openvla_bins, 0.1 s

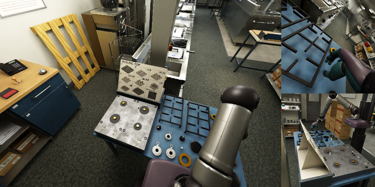R 565 270 829, 0 66 75, 34 -71 62, 25, tips 15 27 124, 24 67 125, 6 67 125, -10 40 66, -21 39 59. Base. Camera 887, 0 -66 -75

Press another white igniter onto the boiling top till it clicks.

131 133 132 128 128 128 67 128 128 128 128 128 128 128 128 128 128 128 128 128 128 128 128 128 128
